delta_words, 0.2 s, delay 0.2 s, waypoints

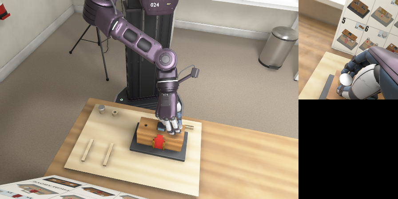R 108 534 393, 38 91 -14, -34 0 -94, 19, tips 13 23 104, 20 53 105, 5 54 105, -9 35 49, -18 34 44. Camera 649, 3 73 69, 100 -4 0

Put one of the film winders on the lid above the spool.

R down 9 tipright 1 close 14t500508498i500498500m501497499r500500500l500500500
